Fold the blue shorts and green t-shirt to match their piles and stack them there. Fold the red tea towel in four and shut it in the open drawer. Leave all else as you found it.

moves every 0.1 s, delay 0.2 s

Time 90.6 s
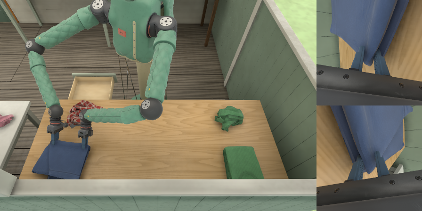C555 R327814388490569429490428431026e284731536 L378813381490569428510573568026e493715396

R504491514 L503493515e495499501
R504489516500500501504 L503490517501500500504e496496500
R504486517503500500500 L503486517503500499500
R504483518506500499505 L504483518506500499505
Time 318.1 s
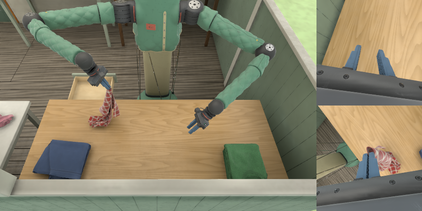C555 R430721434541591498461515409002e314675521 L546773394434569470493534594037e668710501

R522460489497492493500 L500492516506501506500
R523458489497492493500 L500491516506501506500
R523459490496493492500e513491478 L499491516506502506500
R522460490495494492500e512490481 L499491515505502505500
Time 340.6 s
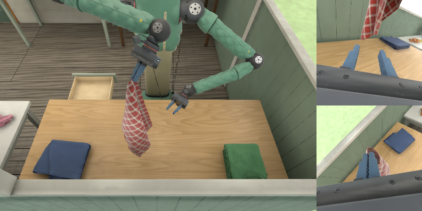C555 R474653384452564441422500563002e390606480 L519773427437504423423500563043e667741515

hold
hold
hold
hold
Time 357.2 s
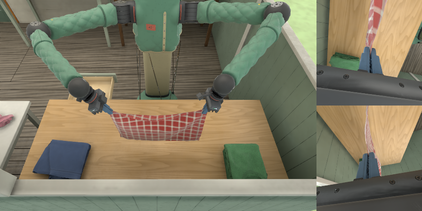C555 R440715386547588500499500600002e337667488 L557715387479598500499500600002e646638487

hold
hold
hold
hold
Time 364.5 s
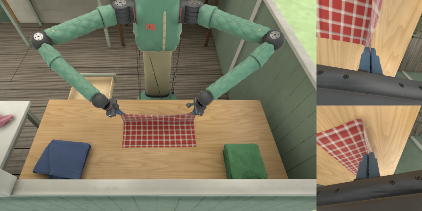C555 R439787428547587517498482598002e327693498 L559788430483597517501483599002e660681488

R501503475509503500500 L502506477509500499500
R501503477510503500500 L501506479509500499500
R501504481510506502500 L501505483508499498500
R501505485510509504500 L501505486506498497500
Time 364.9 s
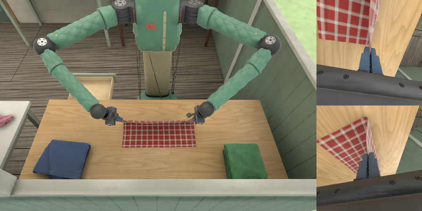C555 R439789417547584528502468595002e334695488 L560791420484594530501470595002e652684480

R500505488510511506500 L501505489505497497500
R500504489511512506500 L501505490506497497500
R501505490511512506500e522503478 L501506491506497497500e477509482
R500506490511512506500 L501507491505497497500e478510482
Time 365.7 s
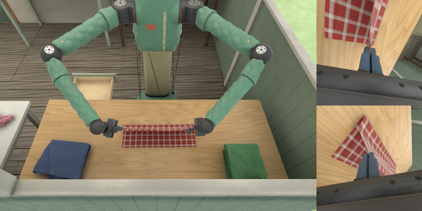C555 R439795405546580540536442573002e347696476 L560797409488588546491453588002e639688469

R501510490510510505500 L500509491506498498500
R501511489509507504500 L501511490506499498500
R501514488506502501500 L501513489506500499500
R501517487504497499500 L501516489507502500500
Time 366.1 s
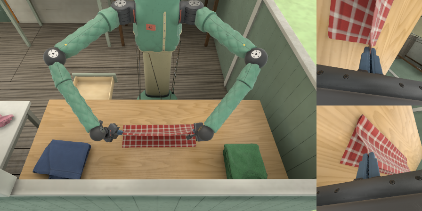C555 R439800400546577544552436556002e353699471 L560801404490584553486446583002e633693464

R501519487503495498500 L501518488507502501500e465528482
R501521488503494497500 L501519488507502501500e462529482
R501519490502495498500 L501516490506502501500
R501513493501497499500 L500512494504502500500
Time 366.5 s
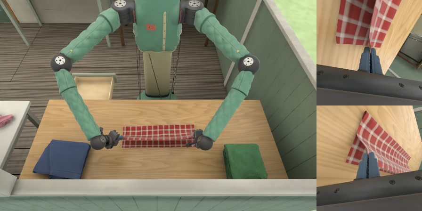C555 R440808394546573551549431554002e363708465 L561809399490578562488437577002e623702459

R500505497500498499500 L500505498502501500500
R500500501 L501500501
R500498502500500500500
hold
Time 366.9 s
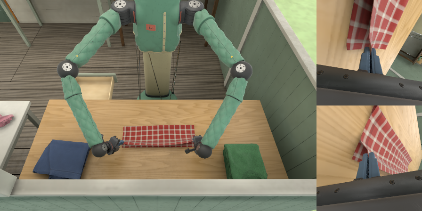C555 R440814391545571555544429555002e367711463 L561814396491574566490433573002e618706457

hold
hold
hold
hold
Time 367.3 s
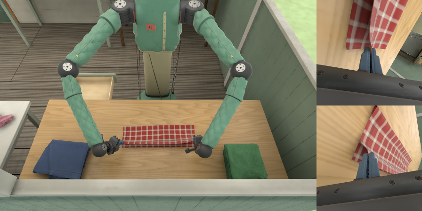C555 R440814391545571555545429555002e367712463 L561814396491574566490433574002e618706457

hold
hold
hold
R500500500 L500500500501500500500
R500503499 L500503499
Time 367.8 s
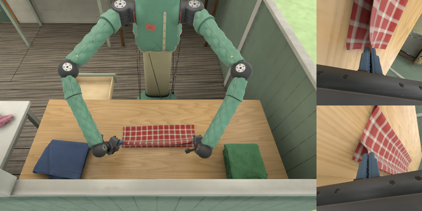C555 R440814391545571555545429555002e367712463 L561814396491574566490433574002e618706457

R500506498501500499500 L501506499502501500500
R501507497e522514490 L501507499503501500500
R501508497 L500508499503501501500
R500507497501500500500 L501508498503501501500
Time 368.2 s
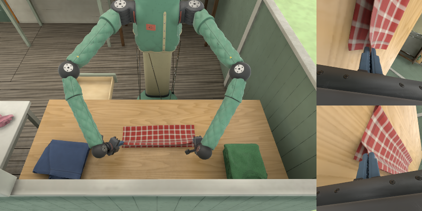C555 R440816390546570555544428554002e369714462 L561816395491573568491431572002e615709456

R500508498 L501508498
R501508498501500499500 L500508499502500500500
R501506498 L501506499502500500500
R500504499 L501504500502501500500
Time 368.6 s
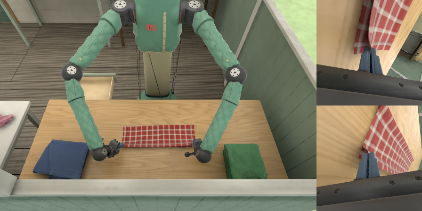C555 R440820388546569556544427553002e373717460 L561820394491570571492429570002e611714455

R500501500
L500500501
Le482508496
hold
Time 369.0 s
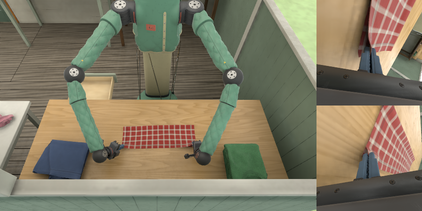C555 R440822387546568557543427553002e374719460 L561822393492568573492427568002e608716454

hold
R500499501500500500510 L501499501500499500510
R500498501500500500505 L501498501500499500505
R500498501500500500508 L501498501500500500504
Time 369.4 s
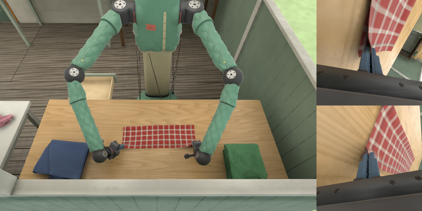C555 R440822387546568556543427553002e374719460 L561822393492568572492427568002e608715454

R500498501
R500498501500500500505
R500497501 L501498501500500500506
R499498500 L501497499500500500507
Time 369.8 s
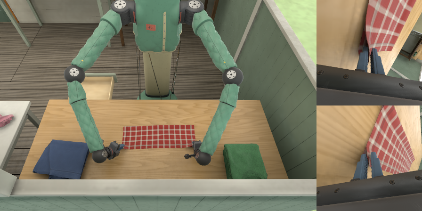C555 R440822387547568557543427553014e374719460 L561822393491568573492427568008e608715454

R497497498 L501496496
R495496495 L501496492
R494494493 L502494489
R494493494500500500503 L502493488500500500503
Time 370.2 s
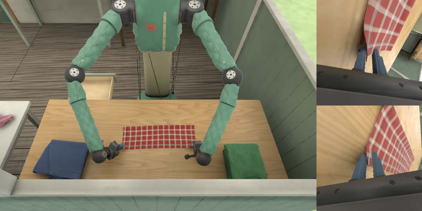C555 R439821386547568557543427553015e375719460 L561821392491568573492427568015e606716453

R496491496 L502491491
R498489498 L501488496
R499482500 L502481500e486499494
R500477502 L501477501
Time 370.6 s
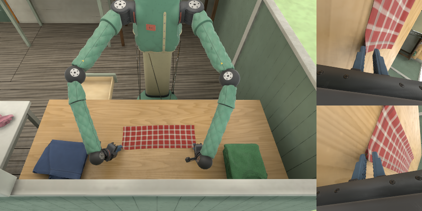C555 R437819383547568557543427553018e375718459 L562818387491568573492427568018e604716452

R500476501e509494494 L501476501
R500481501 L500482502
R500489501 L501489501
hold
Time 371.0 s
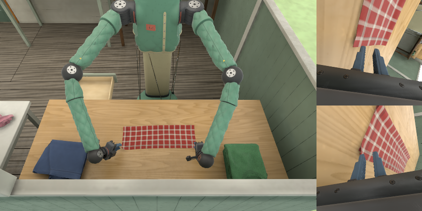C555 R436810383547568556543427553018e372712460 L562810387491568573492427568018e607709452

hold
hold
R507496505497497500500 L501498502498502501500
R513495509494495499505 L502498503495505503504
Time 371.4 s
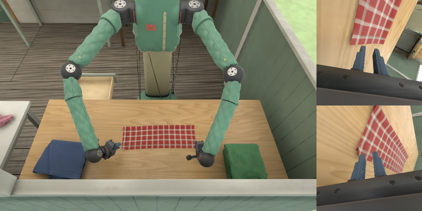C555 R436809383547568557543427553018e372712460 L562808386491568573492427568018e607709452

R521493513490492498500 L503498504493508506500
R525493516488489497507 L502499504491509508506
R528492516486488496500e504496496 L502499503490510508500
R529494516486488496503e505495496 L503500502490510508503
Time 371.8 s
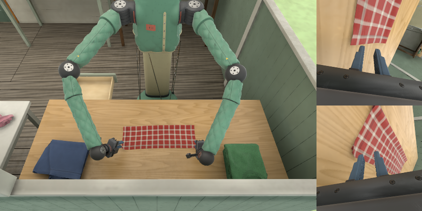C555 R443807387543573553536432564026e368708461 L562808387493573568502432573025e613706454

R529494516487488497500 L502500503490510508500
R530494516487488497503 L502500503490510508503e505500502
R530494515486489497500 L501499503490511508500
R531496515486488496503 L500499503490511508503
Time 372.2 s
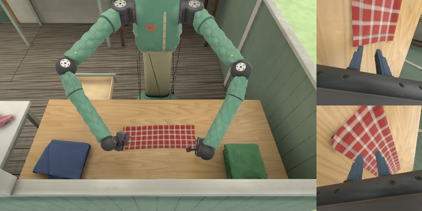C555 R455805393538580546519445581032e366703462 L563809388493582557521445581031e620703457

R531497515487488496500e509501495 L500499503490510508500
R532497516487488497500e513500492 L501499503490510508500
R532498516488487498500e515500491 L500499502491511507500
R531499516489486499500e520502488 L500499502492511505500
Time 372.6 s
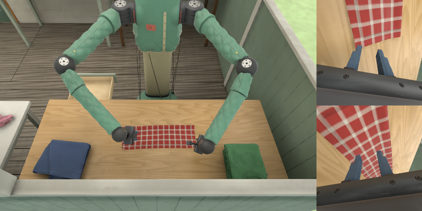C555 R468804400536587535501462592034e367701461 L563809389491588546540461583034e628700461

R532500517490484500500e524501486 L500500503493511504500
R532499516491484501500 L500499503493511503500
R533500517491485501500 L500500504493511503500
R534499517491485501500 L500499504493511503500
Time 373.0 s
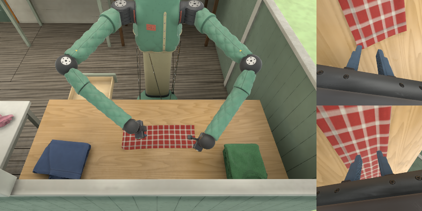C555 R482804406530591528480477595034e373698457 L563810389492593537555474579034e632699464

R534499518491484501500 L500499504493511503500e500501501
R534499517491484502500 L499499503493512503500
R534499516490484501500 L499499503492512503500
R534500515491484501500e535501486 L499500503493511503500
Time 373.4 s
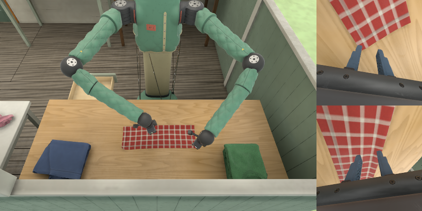C555 R496805413522595522459489590034e384695452 L563810390493596528569484571034e635698466

R534499513491484501500e537497486 L499499503493511503500
R534499511491484501500 L499499502493512503500
R534499510491484501500 L499499502493512503500e500505500
R534499509492484502500 L498498503494512503500
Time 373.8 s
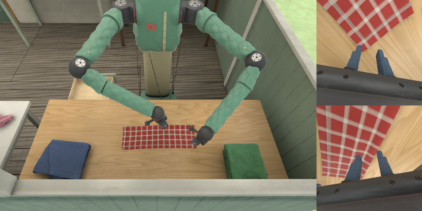C555 R511805419516598513439500579034e397692447 L563811391492598519581495559034e639698469

R533500508495483503500 L499499503494512502500
R533501507497483503500e543505491 L499499503495512501500
R533503507497482503500 L499500502496512500500
R533503506497482504500 L499500502496512500500
